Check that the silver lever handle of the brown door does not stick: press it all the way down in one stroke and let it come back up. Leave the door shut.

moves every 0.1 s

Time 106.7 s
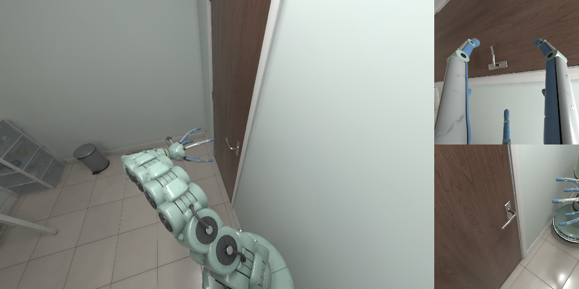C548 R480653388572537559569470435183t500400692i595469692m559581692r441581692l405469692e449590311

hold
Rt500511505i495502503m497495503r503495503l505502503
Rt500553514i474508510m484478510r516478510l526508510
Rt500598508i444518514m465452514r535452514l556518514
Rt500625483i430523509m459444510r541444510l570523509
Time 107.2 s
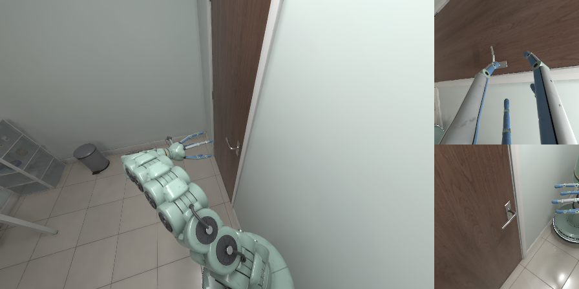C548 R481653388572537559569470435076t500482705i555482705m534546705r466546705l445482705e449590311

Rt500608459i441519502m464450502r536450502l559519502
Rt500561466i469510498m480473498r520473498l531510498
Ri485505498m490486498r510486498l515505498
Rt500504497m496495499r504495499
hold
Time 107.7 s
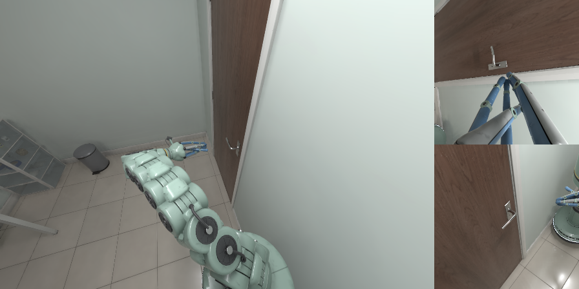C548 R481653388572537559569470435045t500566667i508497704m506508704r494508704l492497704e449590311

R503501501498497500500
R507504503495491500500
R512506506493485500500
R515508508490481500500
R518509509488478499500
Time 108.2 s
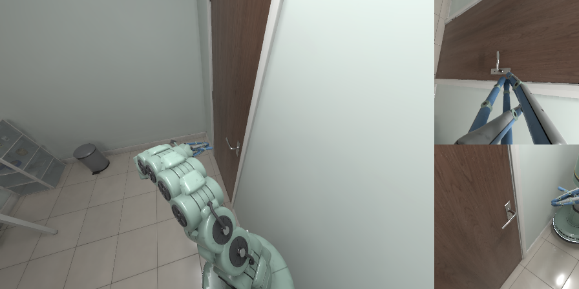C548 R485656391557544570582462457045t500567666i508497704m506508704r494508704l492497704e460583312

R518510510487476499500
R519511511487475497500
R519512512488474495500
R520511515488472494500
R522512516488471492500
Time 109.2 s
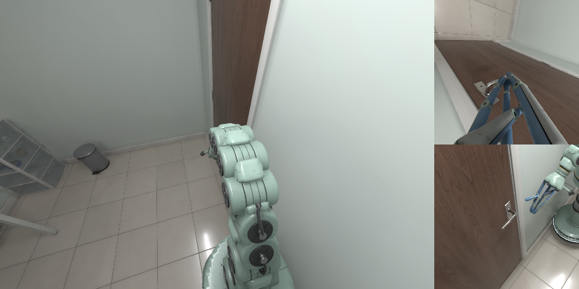C548 R504672409497568574549437560045t500566666i508497704m506508704r494508704l492497704e508573324

R523513532492467479500
R522512535492469477500
R521512537492471474500
R518510538492476474500
R515510537490481476500
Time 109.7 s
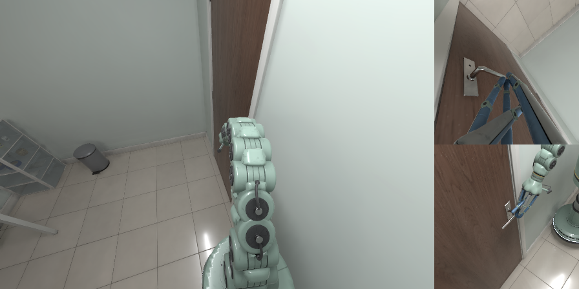C548 R515680425496582558485442580045t500566666i508497704m506508704r494508704l492497704e521579340

R509507535490485478500
R505505530491490481500
R502503526493494484500
R501502523493496486500
R499502521494497489500
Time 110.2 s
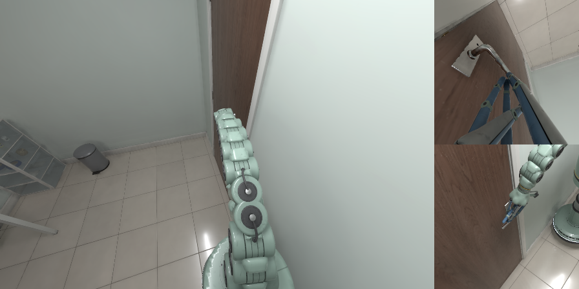C548 R519684438514590542458467585045t500566666i508497704m506508704r494508704l492497704e513592355

R500503515495498492500
R500501508498499495500
hold
R499499501
hold
hold
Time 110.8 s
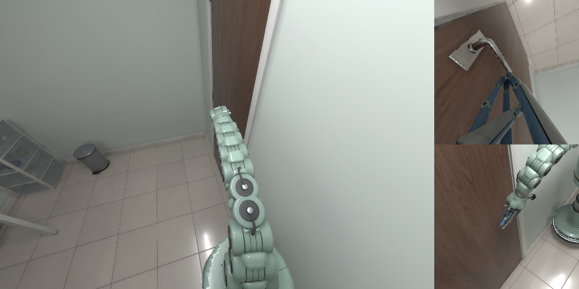C548 R519684441519590539456472585045t500566666i508497704m506508704r494508704l492497704e510600359

hold
R501510501
R501520502
R501521502
R500515501
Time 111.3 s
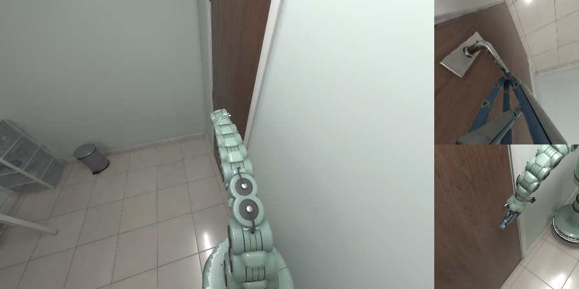C548 R520690441519590539456472585045t500566666i508497704m506508704r494508704l492497704e511604360

R501514501
R501517501
R503521500
R504523498
R505524495
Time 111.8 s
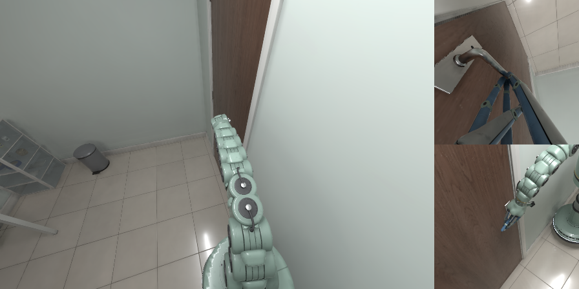C548 R520699441519590540456472585045t500566666i510497704m506508704r494508704l492497704e511609362

R505522493i497501499
R505519492i496501499
R505516492
R505514492i495502499
R504511493i494502498
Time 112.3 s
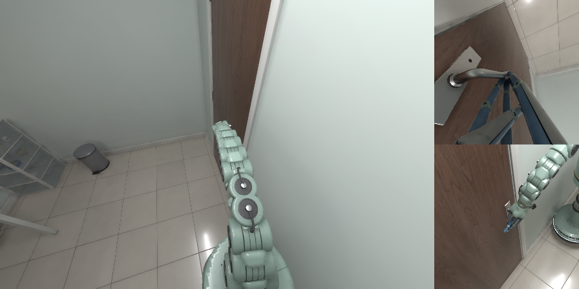C548 R522708438518590540455471585045t500566666i511497705m505508704r494508704l491497704e512611361

R504507495i493502498
R504506496i493502498
Ri493502498l504501499
Ri492503498l505502499
Ri491503498l506502498
R503502499l507502498
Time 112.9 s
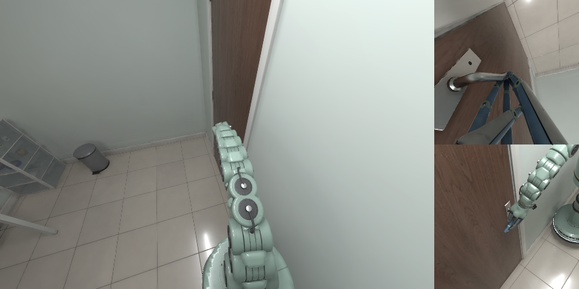C548 R522709437518590541455471585045t500567666i512496705m505508704r495508704l488496705e512611360

R501496503i489504497l509503498
R499489507i487504497l509503498
R499484509i486505497l510503497
R499481508i485505496l511504497
R499479506i486504497l511504497
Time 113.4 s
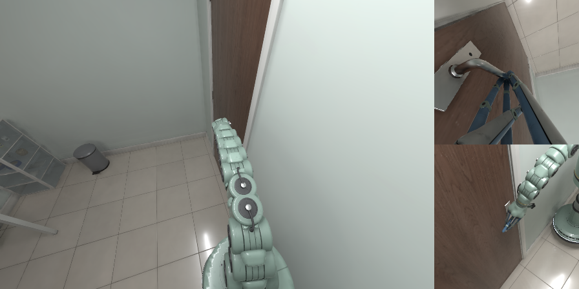C548 R521703440518590540456472585045t500566666i512496705m506508704r495508704l489496704e511611361

R498476504i487504497m499498499l512504497
R498475502
R497474499m498497499r501498499l512504497
R497473497i488504496m499499500l511504497
R490473492i495502498l499500500
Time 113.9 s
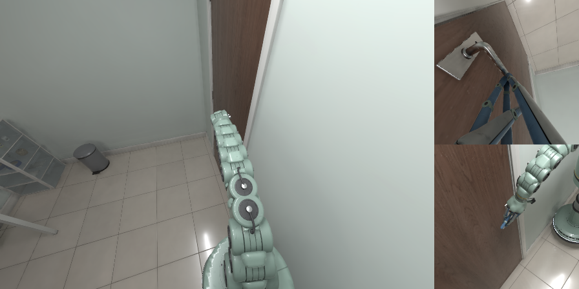C548 R520689441519590540456472585046t500566666i506498704m506508704r494508704l497499703e510603360

R478473485i501500500l497499501
R468477477l496499501
R463484471
R465490470
R469495475
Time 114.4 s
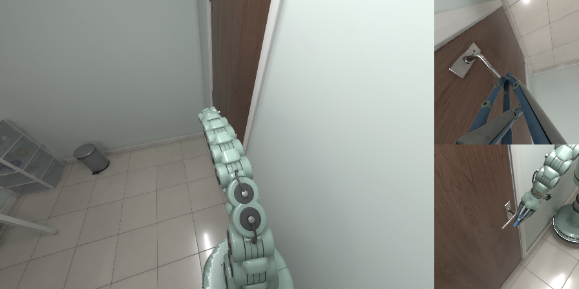C548 R504679429519589541455471585046t500566666i508498704m506508704r494508704l492498704e500587350

R479498484r501498500
R490500493
hold
hold
hold
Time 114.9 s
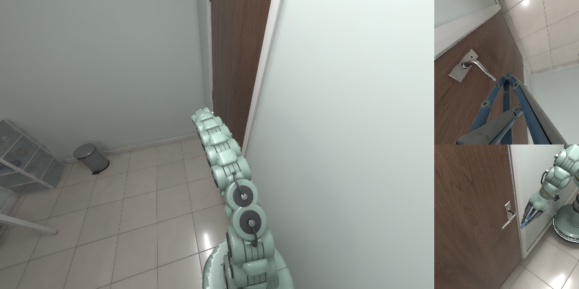C548 R499679424519590540456472585045t500566666i508498704m506508704r494508704l492497704e496586347

Rt500499501i501500500m499499500
Rt500478517i514496502m507510502r493510502l487496502
Rt500435535i543486501m525535501r475535501l458486501
Rt500394533i563480495m540555494r460556494l434479494
Rt500370507i568478487m537552489r462552489l439480490
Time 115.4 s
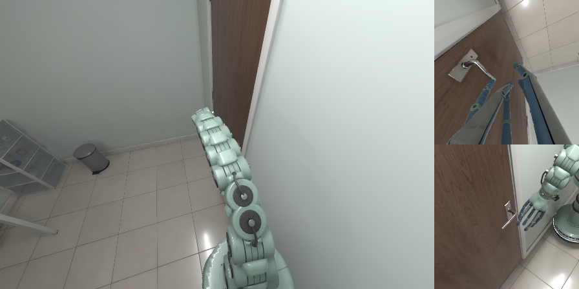C548 R499679425519590540456472585058t500497703i548484705m530541706r470541705l452484705e496586348

Rt500403489i547485486m529540486r471540486l453485486
Ri524492491l475492491
hold
hold
hold
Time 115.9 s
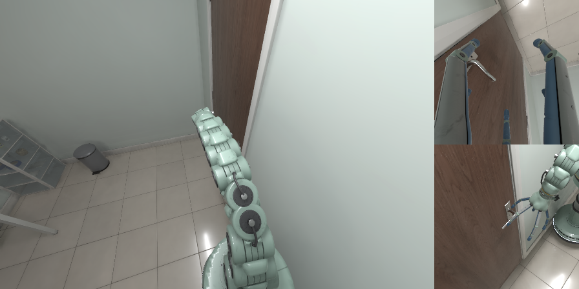C548 R499679425519590540455472585183t500400692i595469692m559581692r441581692l405469692e496586348

hold
hold
hold
hold
hold
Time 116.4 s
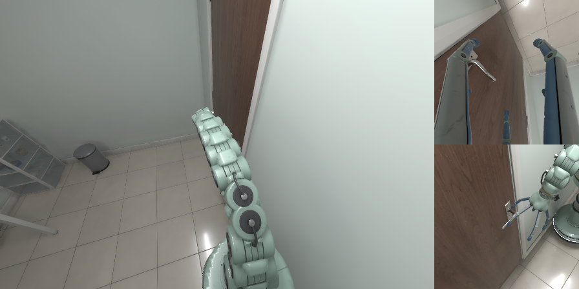C548 R499679425519590540456472585183t500400692i595469692m559581692r441581692l405469692e496586348

hold
hold
hold
hold
hold
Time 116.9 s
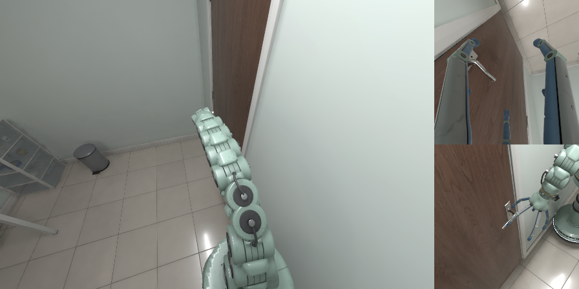C548 R499679425519590540455472585183t500400692i595469692m559581692r441581692l405469692e496586348

done
